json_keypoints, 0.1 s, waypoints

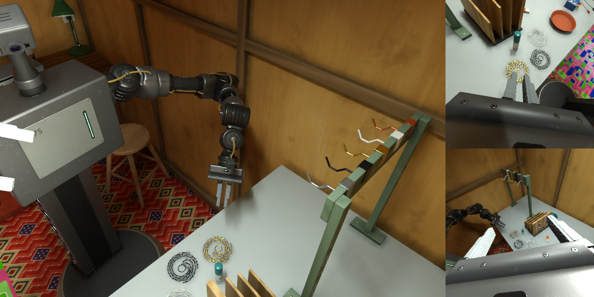R 413 -171 631, 59 69 -43, 77 -64 3, 110. L 498 256 167, 32 -60 -73, -89 -47 0, 13. Base. Camera 922 -248 995, -48 57 -67, 77 64 0
{"right": {"points": [343.1, -253.2, 683.2, 363.3, -129.6, 629.1, 463.4, -212.4, 633.4]}, "left": {"points": [459.7, 328.7, 254.2, 483.3, 248.4, 166.7, 512.6, 263.8, 166.7]}, "base": [0.0, 0.0, 0.000]}

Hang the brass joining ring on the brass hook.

{"left": {"points": [475.1, 308.4, 164.9, 494.9, 231.9, 73.2, 524.5, 246.8, 73.1]}, "base": [0.3, 0.0, -0.001]}
